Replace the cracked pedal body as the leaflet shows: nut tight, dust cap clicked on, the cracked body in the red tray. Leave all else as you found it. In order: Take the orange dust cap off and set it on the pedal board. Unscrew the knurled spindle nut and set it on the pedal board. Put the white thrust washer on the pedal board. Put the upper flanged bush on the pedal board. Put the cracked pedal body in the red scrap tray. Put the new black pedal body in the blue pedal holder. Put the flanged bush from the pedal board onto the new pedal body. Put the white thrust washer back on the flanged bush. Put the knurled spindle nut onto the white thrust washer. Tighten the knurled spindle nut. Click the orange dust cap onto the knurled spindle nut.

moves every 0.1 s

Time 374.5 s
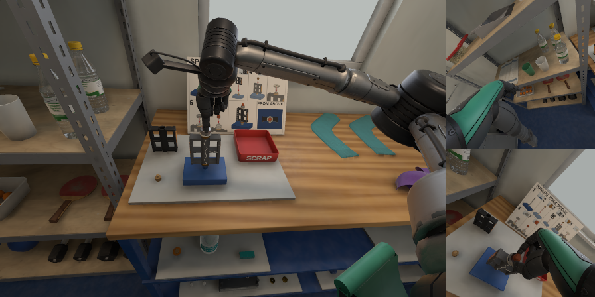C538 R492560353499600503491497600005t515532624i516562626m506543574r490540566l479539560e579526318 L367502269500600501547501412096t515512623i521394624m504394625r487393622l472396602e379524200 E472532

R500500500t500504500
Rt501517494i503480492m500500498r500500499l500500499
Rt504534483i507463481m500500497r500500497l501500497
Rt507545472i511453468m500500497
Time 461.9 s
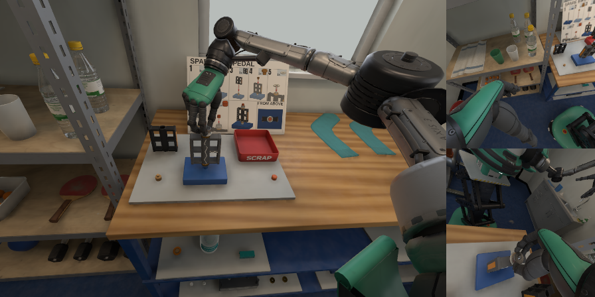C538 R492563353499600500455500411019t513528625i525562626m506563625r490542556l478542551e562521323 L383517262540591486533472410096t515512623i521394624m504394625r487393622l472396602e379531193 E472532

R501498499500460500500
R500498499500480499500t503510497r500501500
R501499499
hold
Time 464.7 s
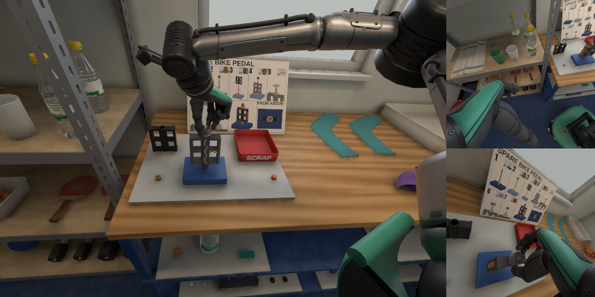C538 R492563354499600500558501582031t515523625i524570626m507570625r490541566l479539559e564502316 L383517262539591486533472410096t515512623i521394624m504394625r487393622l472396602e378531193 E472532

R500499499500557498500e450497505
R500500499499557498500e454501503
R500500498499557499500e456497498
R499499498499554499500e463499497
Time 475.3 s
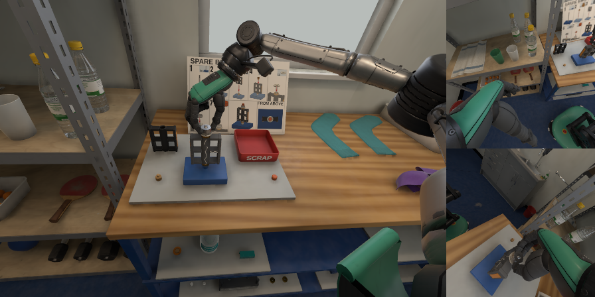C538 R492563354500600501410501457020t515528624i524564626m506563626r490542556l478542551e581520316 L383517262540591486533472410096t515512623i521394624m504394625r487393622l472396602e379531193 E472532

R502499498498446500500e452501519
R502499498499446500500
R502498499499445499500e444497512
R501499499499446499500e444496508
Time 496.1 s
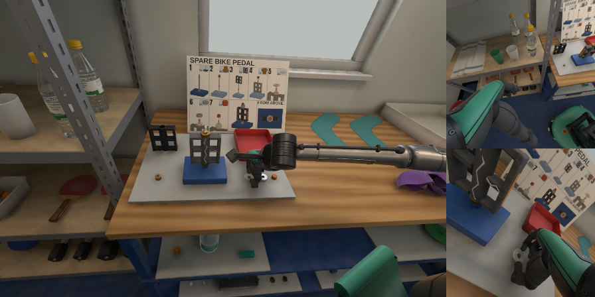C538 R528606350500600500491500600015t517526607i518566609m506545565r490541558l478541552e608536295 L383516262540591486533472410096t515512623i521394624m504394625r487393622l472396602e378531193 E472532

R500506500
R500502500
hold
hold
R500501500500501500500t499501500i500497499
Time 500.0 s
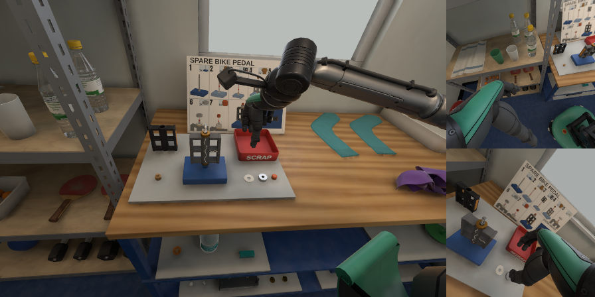C538 R520563351500600500490500600051t515514624i524580626m506579625r490540566l478539560e604529300 L383516262539591486533472410096t515512623i521394624m504394625r487393622l472396602e378531194 E472532

R470476504t500501500i500499500m500498500e474480522
R465484504t500506499i500497499m500496499r500500498l501501498e471481523
R462493504t500501500i500498500m500499500r500500501l501500500e468485523
R461497504i500499500m500501500r500500501
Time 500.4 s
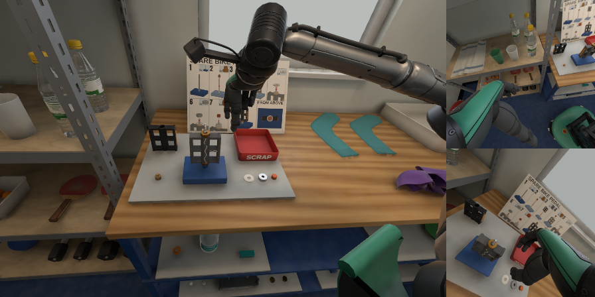C538 R507555352500600500490500600043t515518624i524576625m506575625r490540565l479539559e592521310 L383516262539591486533472410096t515512623i521394624m504394625r487393622l472396602e378531194 E472532

R466502503i500501500l500500501
R473503502
R480502502
R486501502
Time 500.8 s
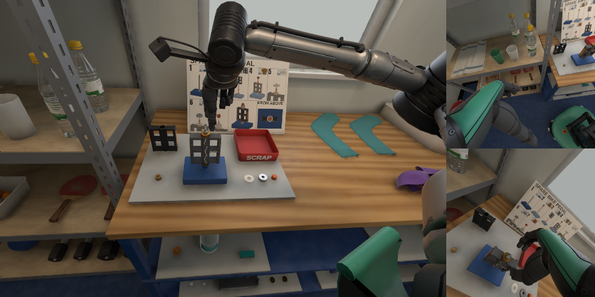C538 R495556353501600500490500600046t515516624i524577625m506577625r490540566l479539560e581518316 L383517262539591486533472410096t515512623i521394624m504394625r487393622l472396602e378531193 E472532

R493500501
R498500500501501500500
R500500500501500500500
R500500500500499500500
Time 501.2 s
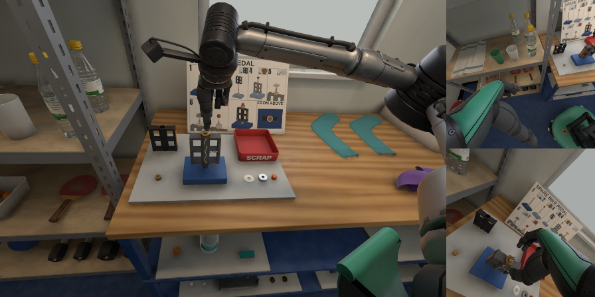C538 R492556354500600501491499600046t515516624i524577625m506577625r490540566l479539560e579518316 L383516262539591486533472410096t515512623i521394624m504394625r487393622l472396602e378531193 E472532

hold
hold
R500507500t500503500i500498500m500498500
R500515500t500505500i500496500m500495500
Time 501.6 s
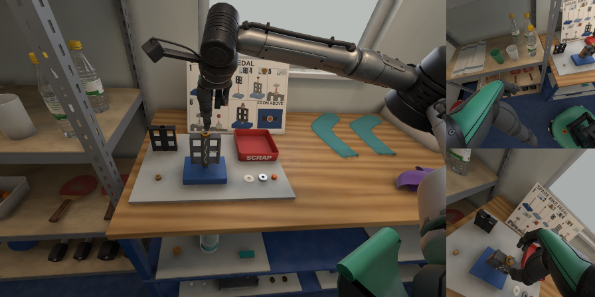C538 R492557354500600500490500600045t515517624i524577625m506577625r490540566l479539560e580518316 L383516262540591486533472410096t515512623i521394624m504394625r487393622l472396602e378531193 E472532

R500521499t500505500i500496500
R500521500500500501500t500505500i500496500m500495500e503505501
R500516500t500504500i500496500m500495500e502502500
R500509500t500504500i500496500m500495500
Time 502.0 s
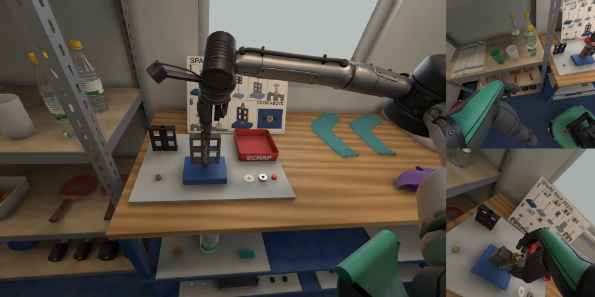C538 R492565354500600500490500599033t515523625i524571625m506570625r490540566l479539560e580520317 L383516262540591486533472410096t515512623i521394624m504394625r487393622l472396602e378531193 E472532

R500503499t500504500i500496500m500495500
Rt500505500i500496500m500495500
R501500500t500505500i500496500m500495500
Rt500505500i500496500m500495500
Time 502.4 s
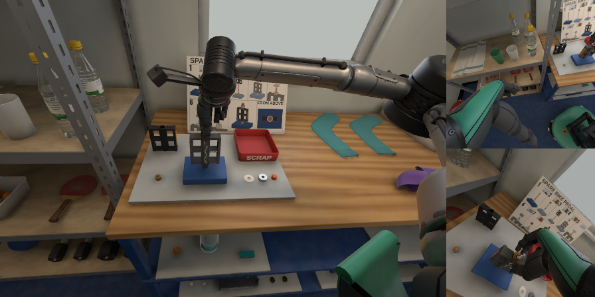C538 R492566354500600500490500600023t515527625i524567625m506564625r490540566l479539560e580521317 L383516262540591486533472410096t515512623i521394624m504394625r487393622l472396602e378531193 E472532

Rt500500499i500496500m500495500
Ri500496500m500498500
R500500500t500505499i500499500
Rt501511498i500499499m500498499r500500498l500500498
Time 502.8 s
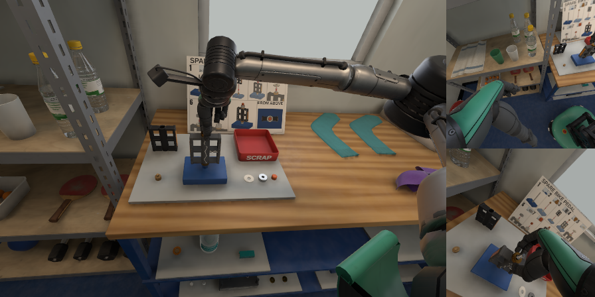C538 R492566354500600500490500600020t515527624i524563625m506561625r490540566l479539560e581521317 L383516262540591486533472410096t515512623i521394624m504394625r487393622l472396602e378531193 E472532

Rt501516497i499497499m500496498r500500497
Rt501515496i499495498m500495497r500500497l501500497
Ri499494498m500494497r500500497
Rr500500497l501501497
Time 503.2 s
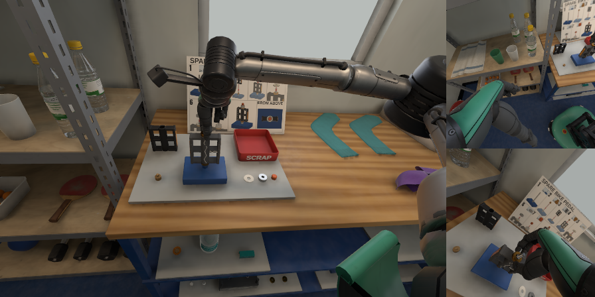C538 R492566354500600500490500599017t515530624i524564625m506561625r490540563l479539557e580521317 L383516262539591486533472410096t515512623i521394624m504394625r487393622l472396602e378531194 E472532

R500498501r500500497
R500492500r500500497l500500498
R500484500r500501497l500500498
R500478500
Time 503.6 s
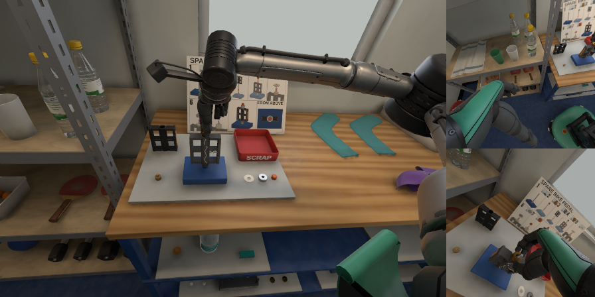C538 R493563354500600500490500600017t515530624i524564625m507560625r490540559l479540554e580520316 L383516262540591486533472410096t515512623i521394624m504394625r487393622l472396602e378531193 E472532

R500476500
R501476500r499501498l500501498
R503478499
R513483498
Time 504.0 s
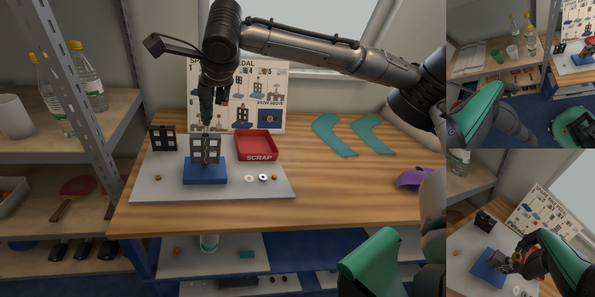C538 R493554354500600500490500600016t515531624i524564625m507561625r490542556l479541551e580517316 L383516262540591486533472410096t515512623i521394624m504394625r487393622l472396602e378531193 E472532

R526490495r500502499l500501499
R540497493
R548503491
R546517492
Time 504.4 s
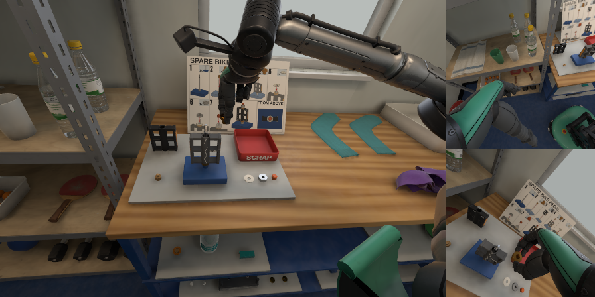C538 R507552351499600501490499600016t515531624i524564625m507561625r490543556l478542551e593521309 L383517262540591486533472410096t515512623i521394624m504394625r487393622l472396602e378531193 E472532

R538532493
R523545496t502512496
R510552498
R503556499
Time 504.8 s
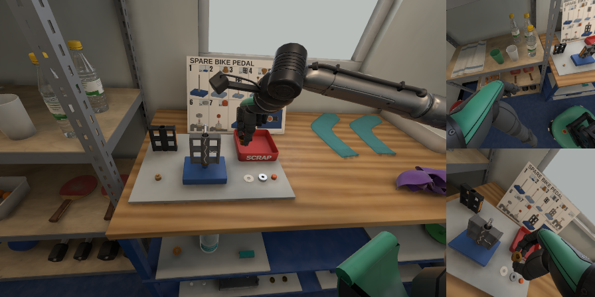C538 R518569349500600500490500600016t516531624i524564625m507561625r490543556l478542551e603529301 L383516262540591486533472410096t515512623i521394624m504394625r487393622l472396602e378531194 E472532

R501556500
R501553500
R500549500e499505503
R500538499e497503503
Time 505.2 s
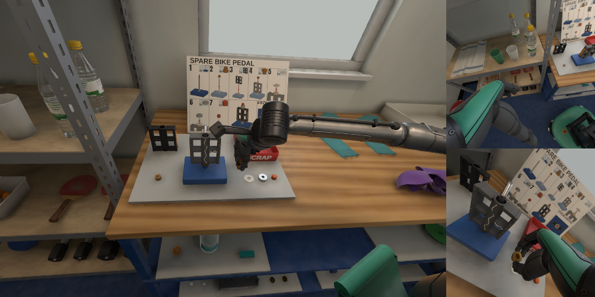C538 R519591349500600500490500599016t516531624i524564625m507561625r490543556l478542551e603533301 L383516262539591486533472410096t515512623i521394624m504394625r487393622l472396602e378531193 E472532

R500526500e497502503
R500518499
R500512500
R500506500
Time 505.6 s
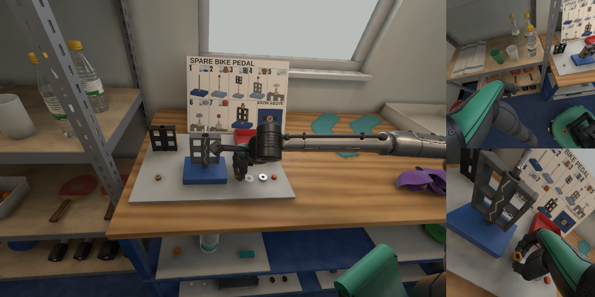C538 R519600349500600500490500599016t516531624i524564625m507561625r490543556l478542551e603534302 L383516262540591486533472410096t515512623i521394624m504394625r487393622l472396602e378531193 E472532

hold
R500500500
hold
Rt501509498i499495499m500496499
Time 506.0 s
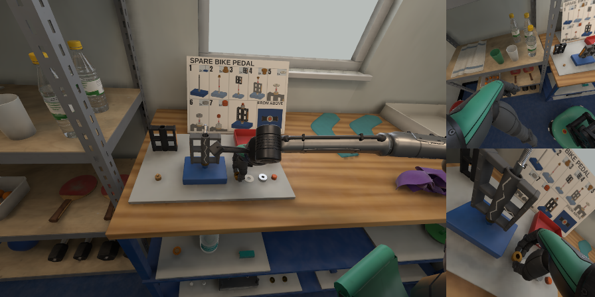C538 R518601349500600500490500599017t516531624i524564625m507560625r490543556l478542551e602534302 L383516262540591486533472410096t515512623i521394624m504394625r487393622l472396602e378531193 E472532

R500500500500501500500t500503500i500498500m500499500
Rt500499500i500501500m500501500
R500499500t500499500
R500497500500499500500t500499500i500502500m500502500
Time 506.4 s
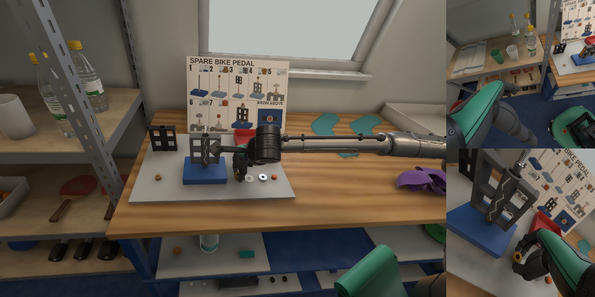C538 R518601349500600500491500600020t516529624i524565625m507562625r490543556l478542551e602534302 L383516262540591486533472410096t515512623i521394624m504394625r487393622l472396602e378531193 E472532

R500489500t500498500i500503500m500502500
R500479500t500495500i500506500m500507500r500499501l500499501
R500465499t500489500i500511500m500513500r500499502l501497503
R500454499i500508500m500512500r500498506l500499504
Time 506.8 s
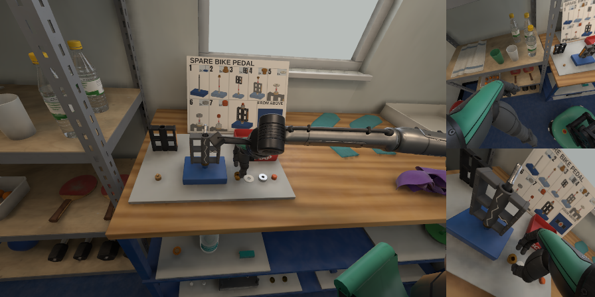C538 R518592349500600501490499599033t516523624i524573625m507570625r490542557l478540552e604533301 L383516262540591486533472410096t515512623i521394624m504394625r487393622l472396602e378531193 E472532

R500447500r500499504l500499503
R499444500i500501500r500499506l501500505
R496442501r500499505
R491444502l501500504
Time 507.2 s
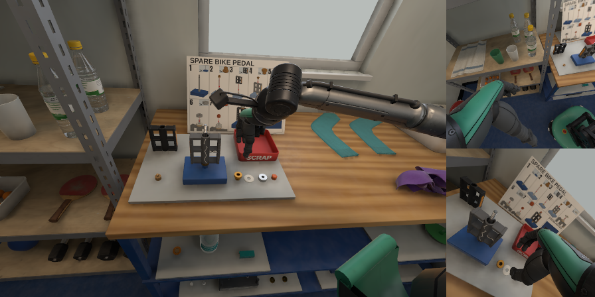C538 R518573349499600501490499600045t515517624i524577625m507577625r490541563l479539557e603530301 L383516262540591486533472410096t515512623i521394624m504394625r487393622l472396602e378531193 E472532

R477454505r500500502l500500502e477477520 Le500500499
R462467507
R452484508
R452498508
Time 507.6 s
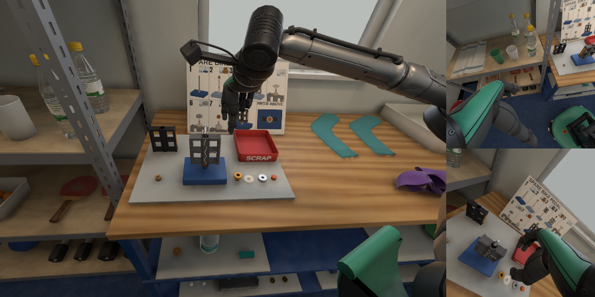C538 R504556352500600500490500600045t515517624i524577625m507577625r490540566l479539559e590521311 L383517263539591486533472410096t515512623i521394624m504394625r487393622l472396602e378531194 E472532

R462503507
R475502505
R488500502500501500500
R496500500
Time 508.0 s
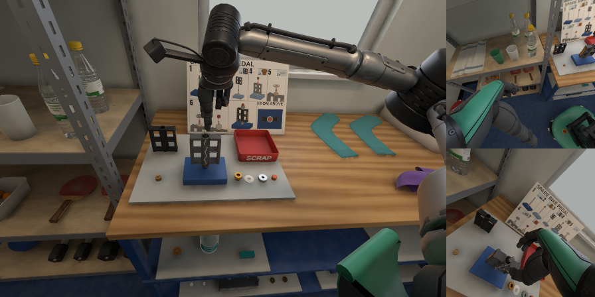C538 R493557354500600500491500600045t516517624i524577625m507577625r490540566l479539559e580519317 L383517263539591486533472410096t515512623i521394624m504394625r487393622l472396602e378531193 E472532

hold
R500500500501499501500
hold
hold
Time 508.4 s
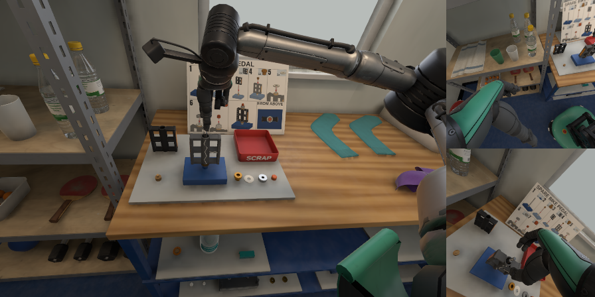C538 R492557354500600500490500600045t516517624i524577625m507577625r490540566l479539559e580519317 L383517263540591486533472410096t515512623i521394624m504394625r487393622l472396602e378531193 E472532

hold
R500511500t499505500i500495500m500495500e499501500
R500524500500501500500e500505501
R500532500t500505500i500495500m500495500e500508502
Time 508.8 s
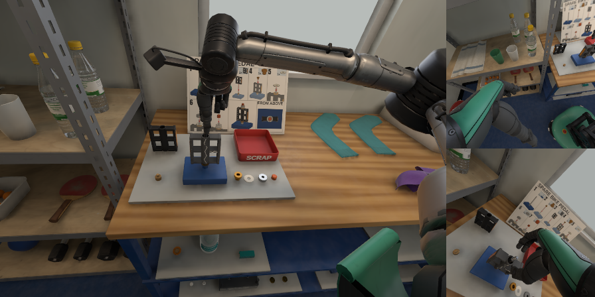C538 R492559354500600500490500600040t515519624i524574625m507574625r490540566l479539559e580519317 L383517262540591486533472410096t515512623i521394624m504394625r487393622l472396602e378531194 E472532

R500532500500501500500t500504500i500495500m500495500
R500524500t500504500i500495500m500495500
R500515499t500504500i500495500m500495500
R500506500500500500500t500504500i500495500m500495500
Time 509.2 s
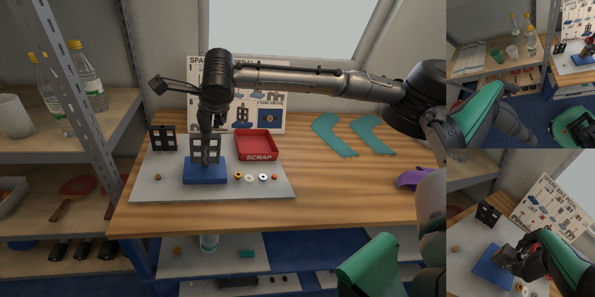C538 R492571354500600500492500600027t515525624i524567625m507567625r490540566l479539559e580522317 L383516262540591486533472410096t515512623i521394624m504394625r487393622l472396602e378531194 E472532

Rt500504500i500495500m500495500
Rt500505500i500495500m500495500
Rt500500499i500495500m500495500
Ri499500500m500495500
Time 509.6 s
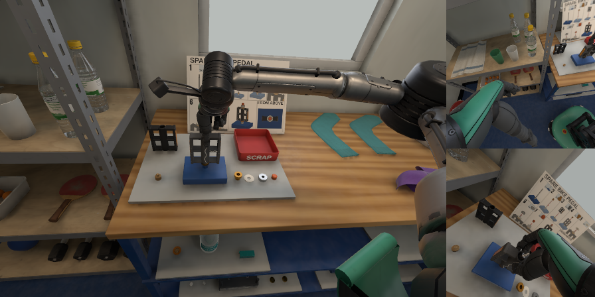C538 R492572354500600500491500600020t515527625i524562626m507561625r490540566l479539559e580522317 L383516262540591486533472410096t515512623i521394624m504394625r487393622l472396602e378531194 E472532

Rt501507498i499498499m500499499
Rt501516497i499495498m499497498r500500498l500500498
Rt501518496i499493498m499496497r500500497
Rt501515497i499492498r500500497l501500497
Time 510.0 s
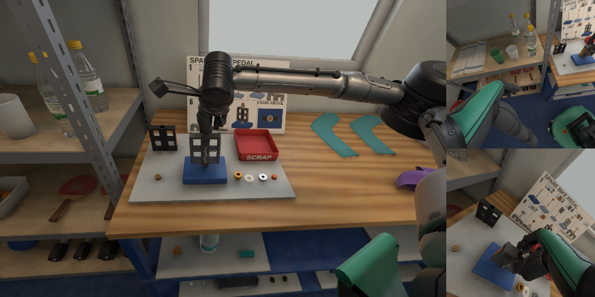C538 R492572354500600500491500600017t515530624i524563626m506561625r490540564l479539558e580522317 L383516262540591486533472410096t515512623i521394624m504394625r487393622l472396602e378531194 E472532

Ri499491497m500494497r500500497
Rt502513496i498490497m500494498r500500497l501501498
Rt502514496i498490497r500500497l500500498
Rr500500497l500500498
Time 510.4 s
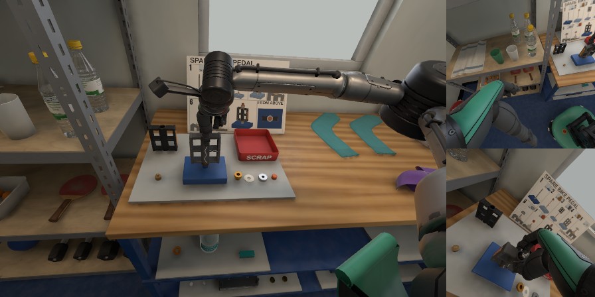C538 R492572354500600500491500600016t515530624i524563626m506560625r490540561l479540555e580522317 L383516262540591486533472410096t515512623i521394624m504394625r487393622l472396602e378531194 E472532

Rt502515496l500500498
R500498499t502516495r500501497l500501498
R500490499i498489496l500501498
R500479500m500494497
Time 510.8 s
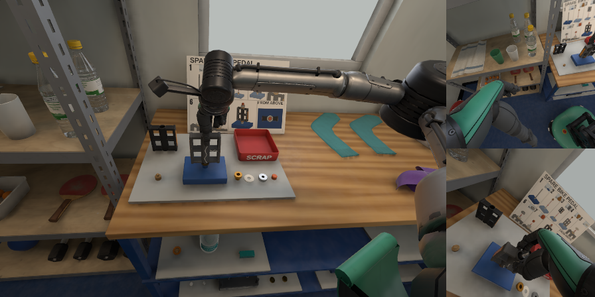C538 R492570354500600500491500600016t515530624i524563626m506560625r490541557l479541552e580522317 L383516262540591486533472410096t515512623i521394624m504394625r487393622l472396602e378531194 E472532

R500468500t502517494m500493497r499501499l500501499
R500462500t502519494i498488496l500501499
R500458500r500501499e496485498
R500458500r500502499e495484498
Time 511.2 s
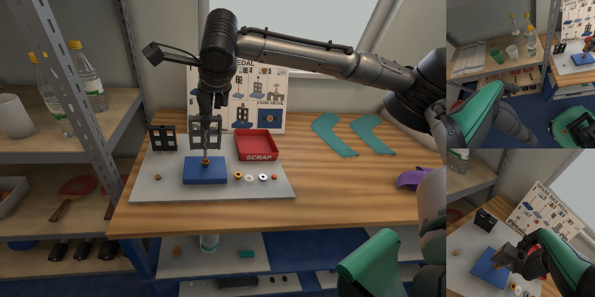C538 R492558354500600500492500600016t514530624i524563625m506560625r490542556l478542551e579518316 L383516262540591486533472410096t515512623i521394624m504394625r487393622l472396602e378531194 E472532

R500458500e494484498
R501459501e495485498 Le500498497
R507463505e499489497
R515471511e507494495
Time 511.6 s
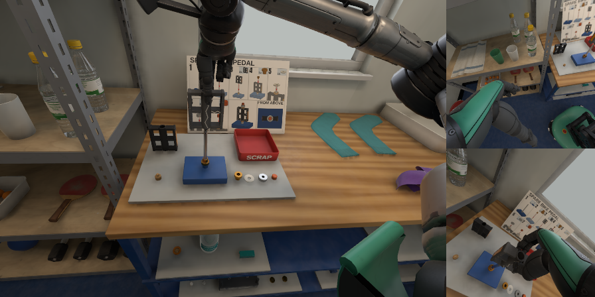C538 R493540355500600500492500600016t514530624i524563625m506560625r490543556l478542551e578512315 L383516262540591486533472410096t515512623i521394624m504394625r487393622l472396602e378530193 E472532

R528483521e515501493
R538494530
R544499534
R544501533
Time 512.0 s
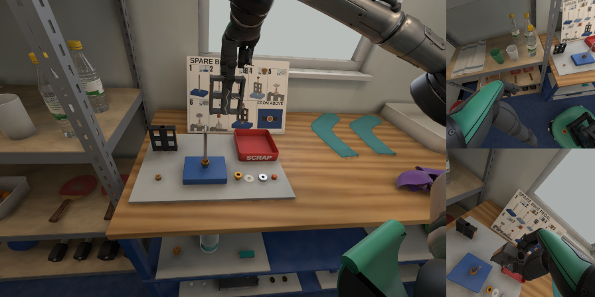C538 R507535365500600500492500600016t514530624i524563625m506560625r490543556l478542551e586515312 L383517262540591486533472410096t515512623i521394624m504394625r487393622l472396602e378530193 E472532

R543507532
R540514531
R536524528
R533532525
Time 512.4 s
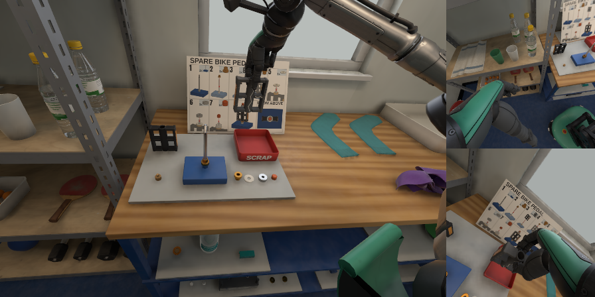C538 R524541378500600500492500600016t514530624i524563625m506560625r490543556l478542551e593521309 L383516262540591486533472410096t515512623i521394624m504394625r487393622l472396602e378530193 E472532

R529540521e516513488
R524543518
R519544514
R514542510
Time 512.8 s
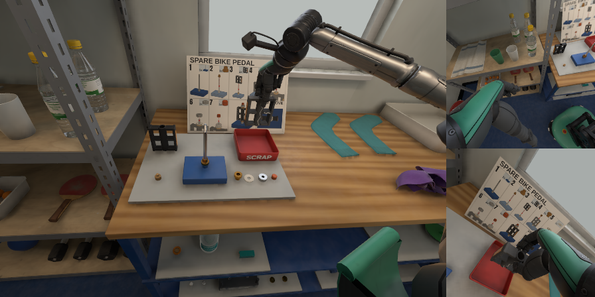C538 R534558386500600500492500600016t514530624i524563625m506560625r490543556l478542551e599526305 L383516262539591486533472410096t515512623i521394624m504394625r487393622l472396602e378530193 E472532

R508533506
R503522502
R500511500
R500504499500501500500t504518494
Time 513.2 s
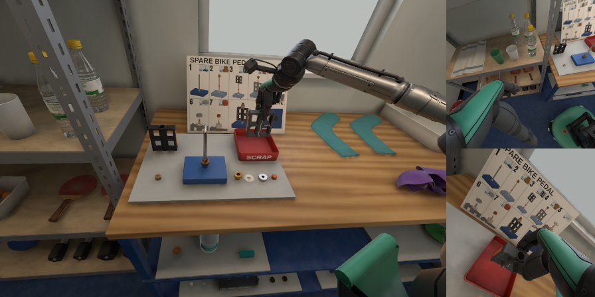C538 R536569388500600500492500600016t514530624i524563625m506560625r490543556l478542551e600529304 L383516262539591486533472410096t515512623i521394624m504394625r487393622l472396602e378530193 E472532

R500500499
R500500499500499500500
R500499500
hold
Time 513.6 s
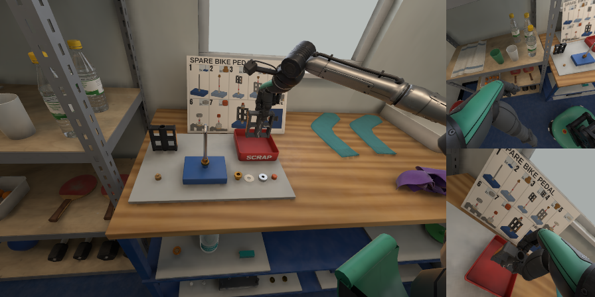C538 R536570388500600500491500600016t515530624i524563625m506560625r490543556l478542551e600529304 L383516262540591486533472410096t515512623i521394624m504394625r487393622l472396602e378530193 E472532

hold
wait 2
R500506496
R500514494
R500523494t501518494
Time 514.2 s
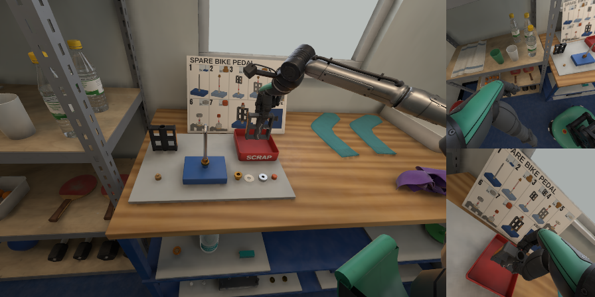C538 R536572387501600500491500600016t515530624i524563625m506560625r490543556l478542551e601530303 L383516262540591486533472410096t515512623i521394624m504394625r487393622l472396602e378530193 E472532

R500525497
R500522499
R500515499
R500511499
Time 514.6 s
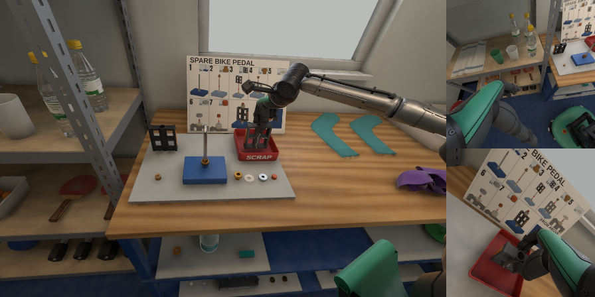C538 R536581386500600500491500600016t514530624i524563625m506560625r490543556l478542551e601531303 L383516262540591486533472410096t515512623i521394624m504394625r487393622l472396602e378530193 E472532

R500509500
hold
hold
R500500499
hold
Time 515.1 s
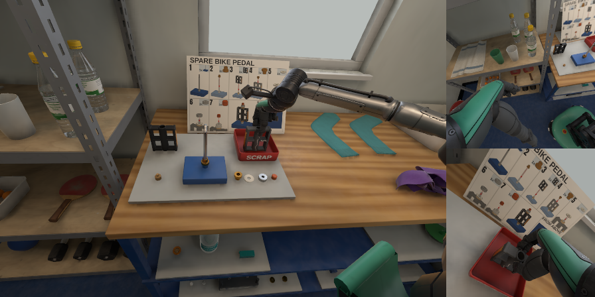C538 R536584386500600500491500600016t514530624i524563625m506560625r490543556l478542551e601532303 L383516262540591486533472410096t515512623i521394624m504394625r487393622l472396602e378530193 E472532

Rt502514496i499491497m500495498
R500500500500499500500t501505499i500497499m500498499
Rt500499500i500501500m500501500
Rt500499500i499501500m500501500
R500500500500501500500t500499500i499502500m500502500
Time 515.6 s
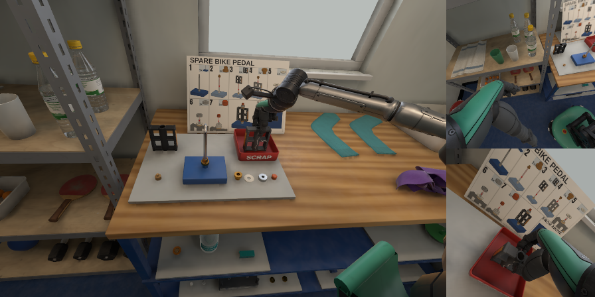C538 R536584386500600500490500600019t514528624i524564626m506561625r490543556l478542551e602532303 L383516262540591486533472410096t515512623i521394624m504394625r487393622l472396602e378530193 E472532

Rt500498500i500502500m500503500
R500498500t500495500i500506500m500508500r500499501l500499501
R500490500t500489500i500510500m500513500r500499502
R500480500i500510500m500512501r500498506l501498505
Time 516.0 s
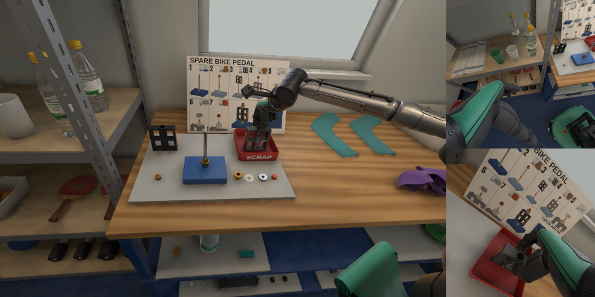C538 R536583386500600500491500600028t514524624i524569626m506567625r490543556l478541551e601532303 L383516262540591486533472410096t515512623i521394624m504394625r487393622l472396602e378530193 E472532

R498469500t501494500r500499504l501499503
R492461500i500503500m500503500r500499507l501498503e495490505
R478462499r500499505l501498503e487486512
R464470498r500499503e480485517
